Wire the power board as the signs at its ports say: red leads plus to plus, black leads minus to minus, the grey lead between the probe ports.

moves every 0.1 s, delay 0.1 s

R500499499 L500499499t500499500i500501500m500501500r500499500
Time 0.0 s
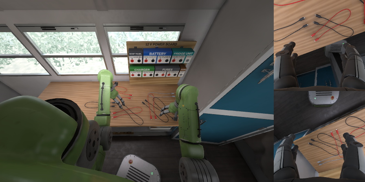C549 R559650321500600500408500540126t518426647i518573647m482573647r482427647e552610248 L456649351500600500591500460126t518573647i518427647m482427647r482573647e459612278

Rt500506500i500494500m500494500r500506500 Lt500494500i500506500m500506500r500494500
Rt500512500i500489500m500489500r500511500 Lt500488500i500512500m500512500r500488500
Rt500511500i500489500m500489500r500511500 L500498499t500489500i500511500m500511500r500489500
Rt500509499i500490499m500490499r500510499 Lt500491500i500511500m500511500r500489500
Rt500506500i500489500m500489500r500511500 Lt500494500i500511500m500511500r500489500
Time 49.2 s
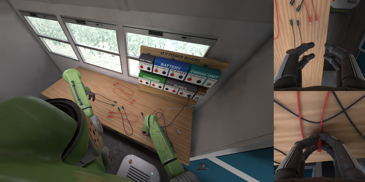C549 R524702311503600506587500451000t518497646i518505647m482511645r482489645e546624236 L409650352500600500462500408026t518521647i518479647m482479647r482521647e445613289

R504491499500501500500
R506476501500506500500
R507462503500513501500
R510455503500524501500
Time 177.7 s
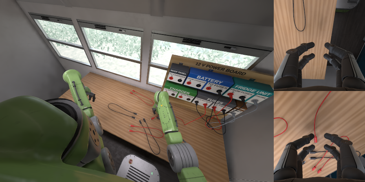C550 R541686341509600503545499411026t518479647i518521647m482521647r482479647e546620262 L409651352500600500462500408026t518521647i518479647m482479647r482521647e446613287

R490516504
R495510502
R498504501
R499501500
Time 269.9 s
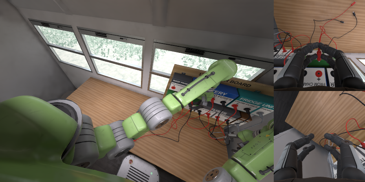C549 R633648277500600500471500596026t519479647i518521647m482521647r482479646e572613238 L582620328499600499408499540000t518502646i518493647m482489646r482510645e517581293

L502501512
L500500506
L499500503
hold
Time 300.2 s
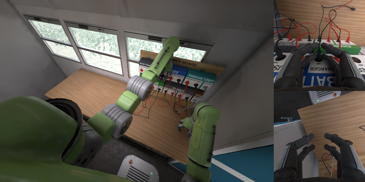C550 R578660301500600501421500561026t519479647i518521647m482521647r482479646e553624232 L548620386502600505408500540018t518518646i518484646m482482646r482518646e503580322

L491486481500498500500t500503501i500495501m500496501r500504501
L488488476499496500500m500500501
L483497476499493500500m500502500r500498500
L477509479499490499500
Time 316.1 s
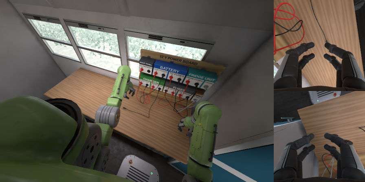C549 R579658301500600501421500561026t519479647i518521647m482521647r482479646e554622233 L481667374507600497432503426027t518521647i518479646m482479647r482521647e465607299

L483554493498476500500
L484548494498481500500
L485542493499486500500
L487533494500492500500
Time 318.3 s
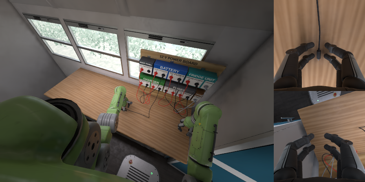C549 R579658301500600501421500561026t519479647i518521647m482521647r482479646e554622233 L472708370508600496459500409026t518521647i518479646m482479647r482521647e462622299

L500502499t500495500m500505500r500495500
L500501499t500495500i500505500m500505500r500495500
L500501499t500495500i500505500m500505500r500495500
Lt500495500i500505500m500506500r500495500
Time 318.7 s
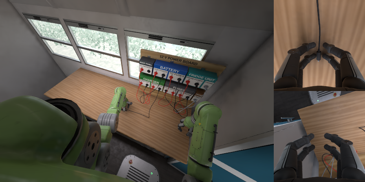C549 R579658301500600501421500561026t519479647i518521647m482521647r482479646e554622233 L472709371508600496459500409013t518514647i518485646m482485647r482515647e462623299

L500501498t500495500i500505500m500506500r500495500
L500502498t500495500i500505500m500501500r500499500
Lt500495500i500505500
L500503498t500495500i500505500m500500499r500500499
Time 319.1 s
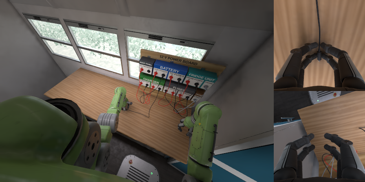C549 R579658301500600501421500561026t519479647i518521647m482521647r482479646e554622233 L472709371508600497459500409001t518507647i518491647m482487647r482514647e462623300

L500504498i500505500
L500505498500500500500t500496498i500507497m500509497r500491497
L500506498500500501500t500482489i500526484m500529486r500471486
L500507498500500502500t500469478i500542466m500545468r500455469
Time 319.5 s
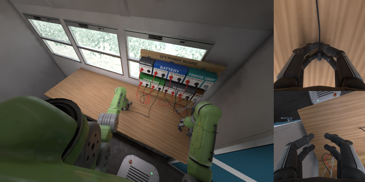C549 R579658301500600501421500561026t519479647i518521647m482521647r482479646e554622233 L472709371507600497459501409000t518505646i518494646m482488646r482513646e462623300

L500507497500500502500t500462468i500549451m500553452r500447453
Lr500448453
L499506497m500552453
Lt500464469r500449454
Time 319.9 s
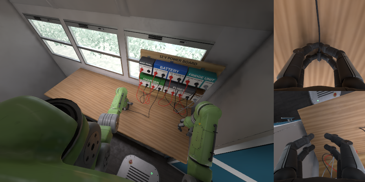C549 R579658301500600501421500561026t519479647i518521647m482521647r482479646e554622234 L472710372505600499459501409000t518503645i518494645m482489645r482511645e463623300

hold
L499505497
L499499497
L500491497
L501477498500502499500
L502462499501505500500
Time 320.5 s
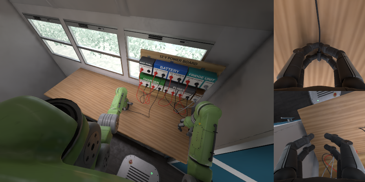C550 R579658301500600500421500561026t519479647i518521647m482521647r482479646e554622233 L472707370505600498458500409000t518503645i518494646m482489645r482511645e463622297

L502451498501510500500
L503443498500516500500
L504439498500521500500t500465471
L505438499501525500500
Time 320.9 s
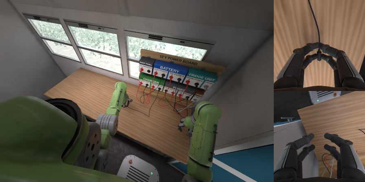C549 R579658301500600501421500561026t519479647i518521647m482521647r482479646e554622233 L473684370505600499440502420000t518502644i518494646m482489645r482511645e463615295

L508439498502528501500
L511439496503529501500
L517441494506530501500
L523442493510532500500
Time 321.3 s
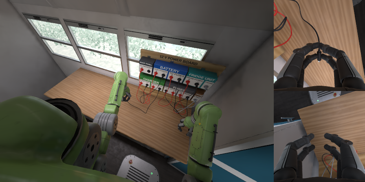C550 R579658301500600500421500561026t519479647i518521647m482521647r482479646e554622233 L478659369504600503413505451000t518502644i518494646m482489645r482511645e464607291

L528445491513532501500
L531447490514531501500
L533449490513530501500
L534450492512529501500
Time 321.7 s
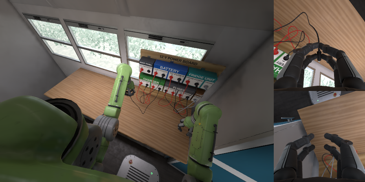C549 R579658301500600501421500561026t519479647i518521647m482521647r482479646e554622233 L489639367507598518401509489000t518502644i518494646m482489645r482511645e466608286

L533454497509526502500
L531460504504522503500
L530469515502518504500
L529479525500515504500
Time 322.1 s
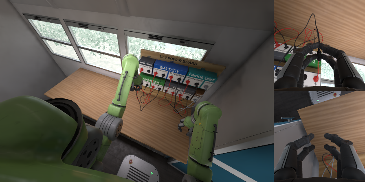C549 R579658301500600501421500561026t519479647i518521647m482521647r482479646e554622233 L502621367511596525403505524000t518502644i518494646m482489645r482511645e472602293

L525490532494512505500e523479545
L521497536489509507500e524470552
L517500535486505507500
L513501528485502507500
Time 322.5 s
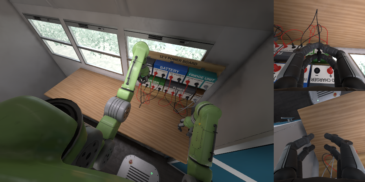C549 R579659301501600501421500561026t519479647i518521647m482521647r482479646e553623233 L512619380506599513408500540000t518502644i518494646m482489645r482511645e482590312

L507501518490500504500
Re500501501 L503499510496500502500e506482516
L500500504
L500500501
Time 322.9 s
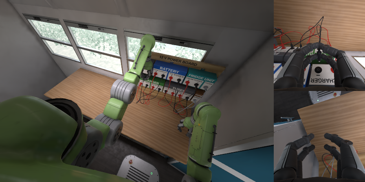C550 R578659301500600501421500561026t519479647i518521647m482521647r482479646e553624232 L515620387500600500409500541000t518502644i518494646m482489645r482511645e485581320

L500501500
hold
hold
hold
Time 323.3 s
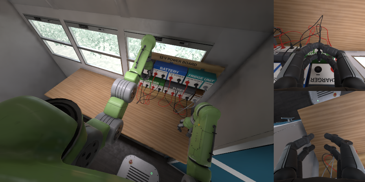C550 R579659301500600501421500561026t519479647i518521647m482521647r482479646e553624233 L516620388500600500409500541000t518502644i518494646m482489645r482511645e486582321

hold
hold
hold
hold
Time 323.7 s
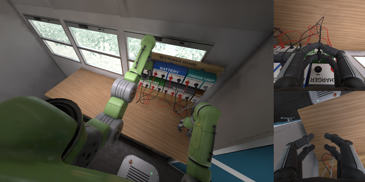C550 R579659301500600501421500561026t519479647i518521647m482521647r482479646e553624232 L516620388500600501409500541000t518502644i518494646m482489645r482511645e485582320

hold
hold
hold
L502499504498500500500
L505499509496501501500
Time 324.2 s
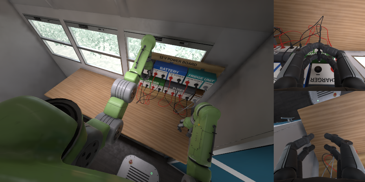C549 R579659301500600501421500561026t519479647i518521647m482521647r482479646e553624233 L516620389500600500409500541000t518502644i518494646m482489645r482511645e486581322

L507500511496502502500
L507500511497502502500
L505499510
L504498509
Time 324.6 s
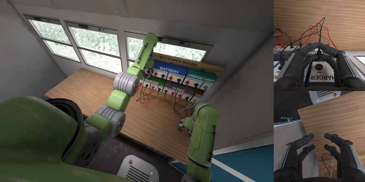C550 R579660301500600500421500561026t519479647i518521647m482521647r482479646e553624232 L519620393497600494410500543000t518502644i518494646m482489645r482511645e489576328

L503499506
L502499504
L501499504
L502499504
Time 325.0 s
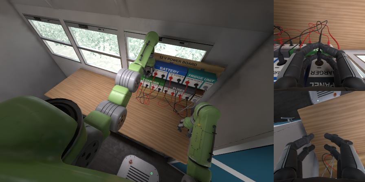C550 R579659301500600501421500561026t519479647i518521647m482521647r482479646e553624232 L520620396497600495410500543000t518502644i518494646m482489645r482511645e490575331

L502499504502500499500
L502500504504500498500
L502500505506500497500r500449454
L503500507507500497500
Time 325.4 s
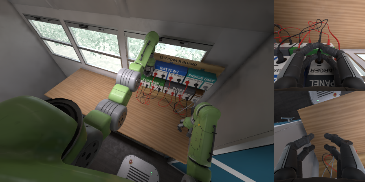C549 R579659301500600501421500561026t519479647i518521647m482521647r482479646e554624233 L521621398499600498410500543000t518502644i518494646m482489645r482511645e490578331

L503500507507500497500
L503499506506500497500
L503500507
L503499507502499499500
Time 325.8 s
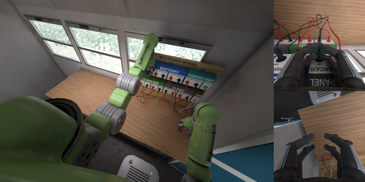C549 R579659302501600501421500561026t519479647i518521647m482521647r482479646e554624235 L522621401502600506410500543000t518502644i518494646m482489645r482511645e490582331

L502499506500499500500
L502499504499500500500
R501501502 L502499504499500500500
L501503502498500501500i500549452m500549455r500451455
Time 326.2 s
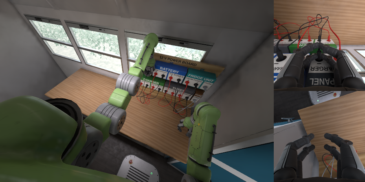C549 R579659302500600501421500561026t519479647i518521647m482521647r482479646e554624234 L522620401502600505410500543000t518502644i518494646m482491645r482509645e490580331

Lm500550454
hold
hold
hold
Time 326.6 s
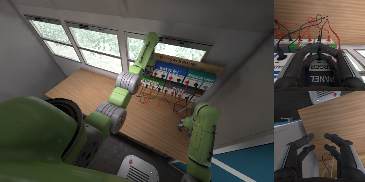C549 R579659302500600501421500561026t519479647i518521647m482521647r482479646e554624234 L522620401501600504410500543000t518502644i518494646m482491645r482509645e490580331

L500503501t501466472i500548454m500548456r500452457
L500502500t500481486i500533475m500534476r500466476
L500502499t500508498i500500495m500504496r500496496
L499501499t500524501i500479501m500484501r500516501
L498496496t500523502i500476503m500481502r500519502
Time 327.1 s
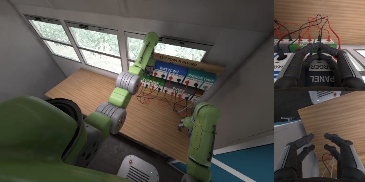C549 R579660301500600501421500561026t519479647i518521647m482521647r482479646e554624233 L521620400501600504410500543000t518508643i518494643m482491644r482510644e490580330

L496490491t500516503i500481504m500479503r500520503
L491485479502500499500t500505501m500492501r500508501
L485486467503500498500i500498500m500499500r500501500
L477493460505500497500t500499500r500498500
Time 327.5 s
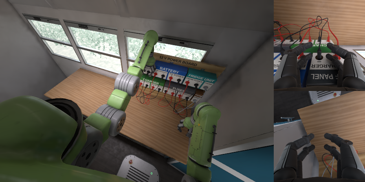C550 R579660300500600500421500561026t519479647i518521647m482521647r482479646e553624232 L519616394502600506410500543039t518528646i518473647m482472647r482528646e486581322

Re501501502 L470499461507500497500m500502500r500498500e475521457
L464504468507500497500i500501500e474523461
L462506476505500498500
L465507484502500499500t500499500
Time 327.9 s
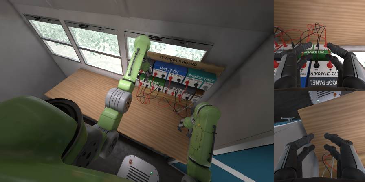C549 R579659301500600501421500561026t519479647i518521647m482521647r482479646e554624233 L507615381507598516410500543038t518527646i518473647m482474646r482526646e476590306

L472506490e486512488
L479505493500500500500
L486503495
Re500499500 L493500497e498503500
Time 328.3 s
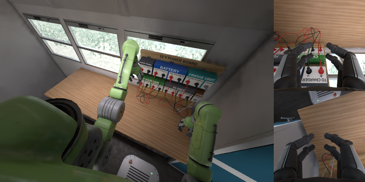C550 R579658301500600501421500561026t519479647i518521647m482521647r482479646e554623233 L496616377508598518410500543036t518526646i518474647m482474646r482526646e471594301

L497500498e500501502
Le501500501
hold
hold
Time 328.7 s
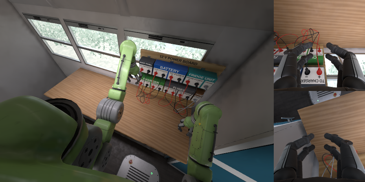C549 R579658301500600500421500561026t519479647i518521647m482521647r482479646e554622233 L495617377508598518410500543036t518526646i518474647m482474646r482526646e471594302

hold
L492501496t500506500i500494500m500494500r500506500
L483504494t500512500i500489500m500488500r500511500
L473507492i500489500r500511500
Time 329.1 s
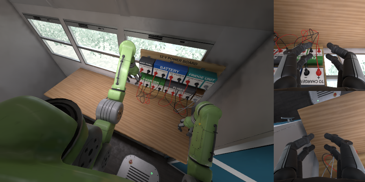C549 R579658301500600501421500561026t519479647i518521647m482521647r482479646e553622233 L490618375508598518410500543052t518534646i518467647m482466647r482533646e469595300

L465508490
L461510490
L462511491i500499500
L467510492
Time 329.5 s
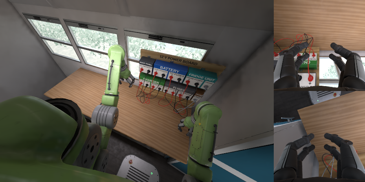C549 R579658301500600501421500561026t519479647i518521647m482521647r482479646e554622233 L477622372508598518410500543060t518538646i518462647m482462646r482538646e464601296

L473508493
L481505494
L487503495
L493501497
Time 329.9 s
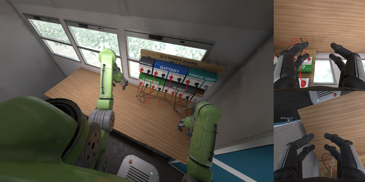C549 R579658301500600500421500561026t519479647i518521647m482521647r482479646e554622233 L467625370508598518410500543060t518538646i518462647m482462646r482538646e461603293

hold
hold
hold
hold
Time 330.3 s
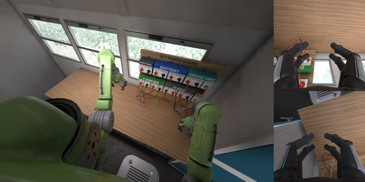C549 R579658301500600501421500561026t519479647i518521647m482521647r482479646e554622233 L467625370508598517410500543060t518538646i518462647m482462646r482538646e460603293

hold
hold
hold
hold
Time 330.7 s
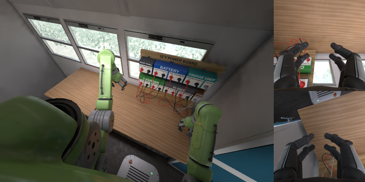C549 R579658301500600501421500561026t519479647i518521647m482521647r482479646e554622233 L467625370508598517410500543060t518538646i518462647m482462646r482538646e460603293

done
